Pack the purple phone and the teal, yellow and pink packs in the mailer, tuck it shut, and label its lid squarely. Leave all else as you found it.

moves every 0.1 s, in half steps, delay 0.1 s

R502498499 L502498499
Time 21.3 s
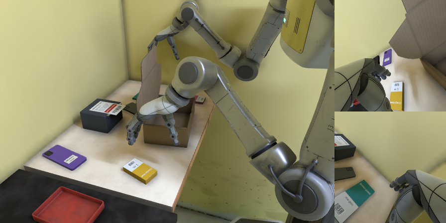C530 R494592539500600500401500516104t509490633i525612635m507613635r489613631e583594511 L489606400500600500599500484104t509510633i525388635m507387635r489387631e570600345

R512496489501502502500
R527494476505504504500
R544492458507506507500
R560490442509508509500
R558490444507508507500
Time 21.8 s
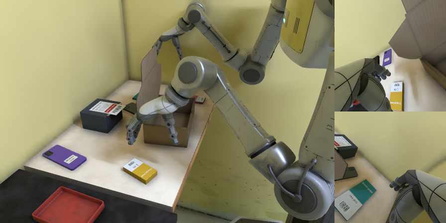C530 R502591531495600505402495520104t509490633i525612635m507613635r489613631e592597504 L489606400500600500599500484104t509510633i525388635m507387635r489387631e570600346

R547492456508506504500e545510470
R527496473e533504491
R512498489e514500502 L500500500
R503498498500500500500e502500503
hold
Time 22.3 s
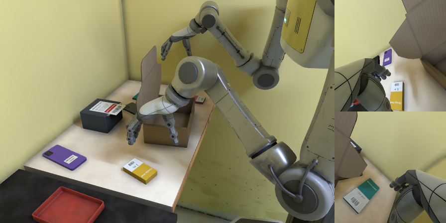C530 R509590525493599509403492522104t509490633i525612635m507613635r489613631e599599500 L489606400500600500599500484104t509510633i525388635m507387635r489387631e570600346

R502498499
B503504500
B510514499
B519527497
B526537496
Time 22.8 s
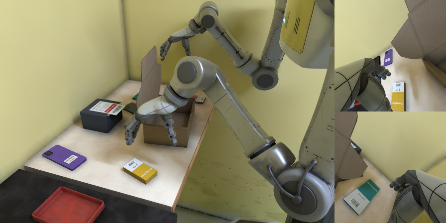C530 R505590522493599508403491523104t509490633i525612635m507613635r489613631e594599495 L485606397500600499599500484104t509510633i525388635m507387635r489387631e565600341

B529542496
B528540496
B522531497
B513518498
hold
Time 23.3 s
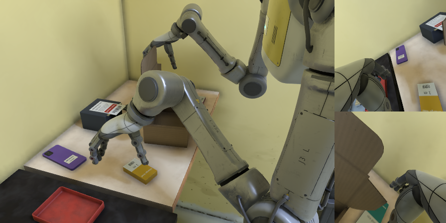C530 R489590505494599509403492524104t509490633i525612635m507613635r489613631e581599480 L467607380501600501599499483104t509510633i525388635m507387635r489387631e549600326

hold
hold
hold
hold
hold
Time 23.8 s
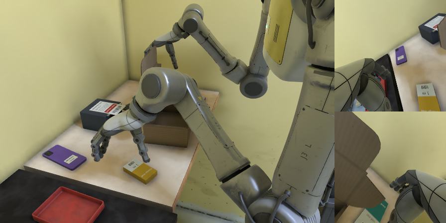C530 R491590507493599509403491524104t509490633i525612635m507613635r489613631e580599480 L468606382500600500599500483104t509510633i525388635m507387635r489387631e549600326

hold
hold
hold
hold
hold
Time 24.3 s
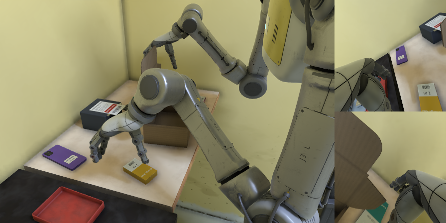C530 R491590507493599509403491524104t509490633i525612635m507613635r489613631e580599480 L469606381500600500599500483104t509510633i525388635m507387635r489387631e549600326

Lr500507501
Lr499535497
Li501500500r499564471
Lr501555448
Lr500527448
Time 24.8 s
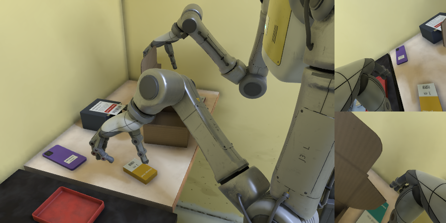C530 R490590507493599509403491524104t509490633i525612635m507613635r489613631e580599480 L468606381500600500599500483104t509510633i525388635m507387635r489443614e549600326

Lr501506474
Lr501501493
Lr500500496
R494492499498496501500 L496498501500496500500t501495501i500504501m500503500e488498501
R482478498495488504500 L480496507501488502500t501492501i500507501m500507500e469494498
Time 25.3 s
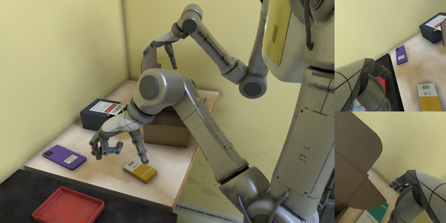C530 R490590507493599508403491523104t509490633i525612635m507613635r489613631e580599481 L468606381500600500599500484104t509509633i526389635m507388635r489456572e548600326

R464460501492480506500 L462494515502480503500t502490500i500509500m500509500e452494512
R448444500487472507500 L441492525502468503500t502491500i500510500m500510500e435492530
R446438497487470507500 L423492533502458503500t500498500i499500500m500502500e411482537
R458448496489474505500 L406492541502450503500t501482501i499508501m500510500r500500498e398472554
R475464496494484505500 L399494545502444503500t500498500i500502500m500502500r501500500e408470584
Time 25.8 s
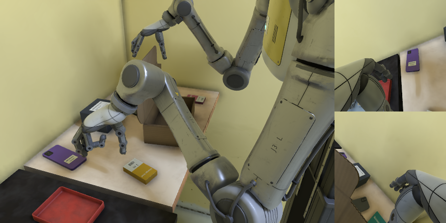C530 R479578506488599498401488503104t509490633i525612635m507613635r489613631e567595490 L453605387498600501599502511083t511498634i525398636m506398635r489456571e534597330

R490482497 L400496550503442500500i501501499m500502500e419466610
R502492499500498503500 L404500555503440498500t499503499i501496499m500501500r500500501e426456620
L407506559503440498500t500502500i500501500m501500500e425442618
L414514565502442499500i500502500e415426601
L422522566497444500500t500502500m500499500e408408588
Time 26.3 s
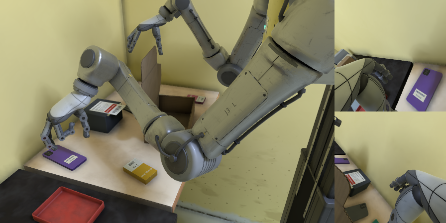C530 R476575506487599495401486498104t509490633i525612635m507613635r489613631e563592493 L426606402499600503579499561076t511494634i526402636m507403635r489456571e511586357

L434530560496450501500e417402580
R502498496 L451538545497460502500e437410573
L471542528497472502500e459430556
L488540511498486501500e477456534
L498532501501496502500e491480514
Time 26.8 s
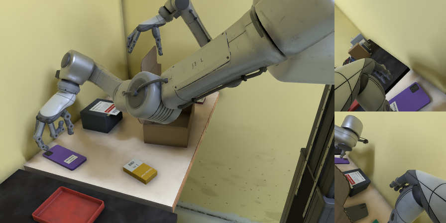C530 R476575506487599495401486498104t509490633i525612635m507613635r489613631e563593493 L411617414499600497551503586077t511495634i526403636m507402635r489456571e491562378

hold
hold
hold
hold
hold
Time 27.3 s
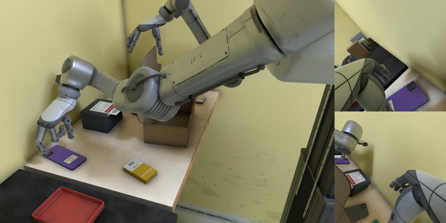C530 R476575506487599495401486498104t509490633i525612635m507613635r489613631e563593493 L411619414499600498551502586077t511495634i526403636m507402635r489456571e491562378

hold
R504496495
R503496493 L504496495
hold
hold
L503498498
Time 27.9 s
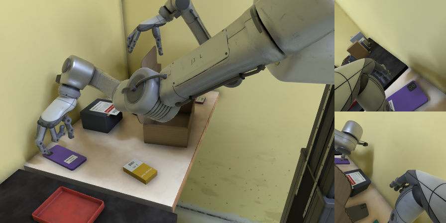C530 R476575505487599495401486498104t509490633i525612635m507613635r489613631e563593493 L411619414499600498551502586077t511495634i526403636m507402635r489456571e491562378

L503500498m500501500
L507514493t500498500i500501500
L509532489500498500500t500493500i500504500m500504500r500500498e496500495
L510546490t500501500i500499500m500501500r500501500e494496499
L504550492t500502500i500499500m500499500r500500501e497490510
L504542495r500500501e499488516
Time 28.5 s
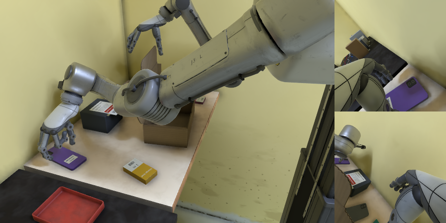C530 R476575505487599495401486498104t509490633i525612635m507613635r489613631e563593493 L413626413499600498550503587071t512492634i526405636m507405635r489457570e491563376

L503528498e500490517
L503514498e501492512
Le501496512
hold
hold
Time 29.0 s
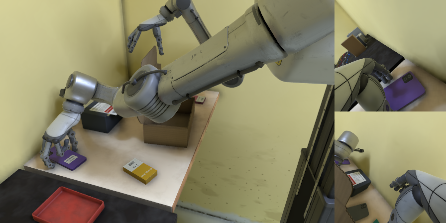C530 R477575505486599495401486498104t509490633i525612635m507613635r489613631e563593493 L413631413499600499550501587075t511495634i526403636m507403635r489457571e490561378

L503506498t500499500i500501500m500501500
L505500496t501495500i500504500m500505500
hold
Lt501495500i500504500m500505500
Lt501495500i500505500m500505500
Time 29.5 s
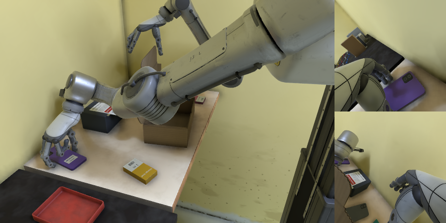C530 R476575505487599495401487498104t509490633i525612635m507613635r489613631e563593493 L413631413499600499550501586071t511494634i526407636m506408635r489457571e490562377

Lt501494500m500505500
Li500505500m500505500
Lt501494500i500505500m500505500
Lt501494500i500505500m500505500
Lt500498500i500505500m500499500
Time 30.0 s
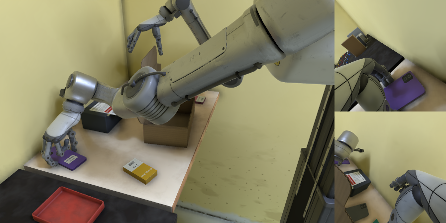C530 R476575505487599495401486498104t509490633i525612635m507613635r489613631e563593493 L413631413499600499550502587061t512492634i526415636m506415635r489457571e490562377

Lt500495501i500501500m500501500
Lt501490500i500502499m500503499r500500498
Lt501485500i499504499m500506499r500500497
Lt501485499r500500497
L502498496t501486499i499505500r500500497
L502488496t501486499r500500497e489490495
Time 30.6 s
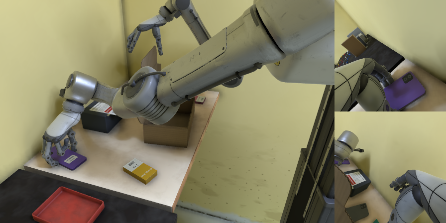C530 R476575505487599495401486498104t509490633i525612635m507613635r489613631e563593493 L413631413499600499550502587059t512491634i525416635m507415635r489457568e490562377

L504472495t501487500i500506500m500506499r500500497e482488481
L505454494500502500500t501487499i500507499m500508498r500499497e481494470
L513448491503506498500t500491499i500507499m500507499r500499497e484504457
L528452477509518496500t500492499i500507499m500506500r500499497
L542462462513528493500t499503501i500499501m500498502r500501508
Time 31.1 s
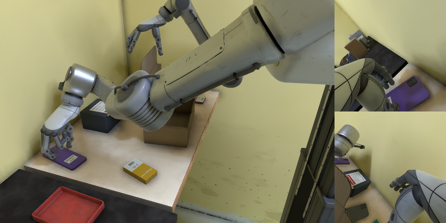C530 R476575505487599495401486498104t509490633i525612635m507613635r489613631e563593493 L414624412499600499552501586038t514477633i525423635m506423634r489456564e487562369

L533478467508522494500t500501501i500500501m500500501
L516492484t500498501i500503501m500503501
hold
Lt501495500i500506500m500505500
Lt501495500i500506500m500506500
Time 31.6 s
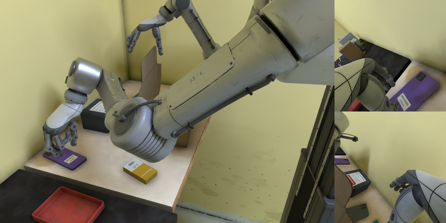C530 R476575505487599495401487498104t509490633i525612635m507613635r489613631e563593493 L420619408502600505563495578029t515473634i525428636m506427636r489457571e488568353

R502496496500500500500 Lt501495500i500506500m500505500
R504496495 L502498496t501496500i500506500m500505500
Lt501496500i500506500m500506500
Lt501496500i500506500m500506500
Lt501496500i500506499m500506499
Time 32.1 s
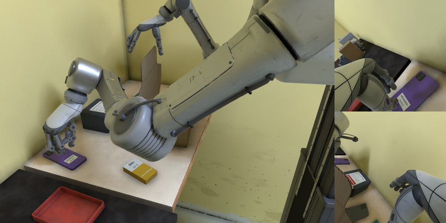C530 R476575505487599495401487498104t509490633i525612635m507613635r489613631e563593493 L420619408503600505563495578013t516466634i525438636m506436636r489457571e488568354

Lt501496500i500507499m500506499
Lt501496500i500505500m500505500
Lt501496500m500504500
L499500498500498500500t500501500i500492500m500493500
L495502504498496501500t499506500i501485501m500488500
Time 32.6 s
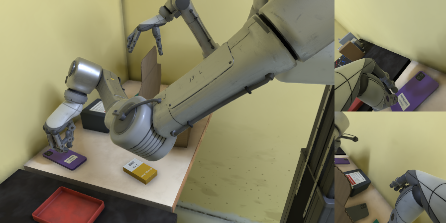C530 R476575505487599495401487498104t509490633i525612635m507613635r489613631e563593493 L420619408503600505563495578000t517460634i526445636m506444635r489457571e487568354

L491504509497492502500t498509500i500485500m500486500
L490504510497492502500t498511500i500488499m500488500
L490504510497492502500t498511500i500490499m500489500
L491504509497494502500t498511500i500489500m500489500
L492504506497494502500t498511500i500489500m500490500
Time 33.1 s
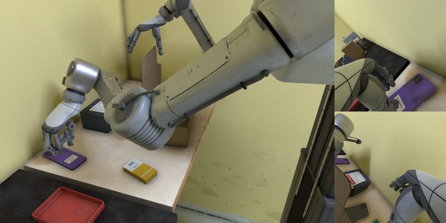C530 R476575505487599495401487498104t509490633i525612635m507613635r489613631e563593493 L417620410501600502558498581031t515473634i526426635m507425635r489457571e487566360

L493504507500494503500t498511500i500490500m500490500
L494504505500494503500t498511500i500490500m500490500
L495504506498494501500t498510499i500489500m500489500
L495504504498496501500t499508499i500491500m500491500
L495504504498496501500t499505500i500495500
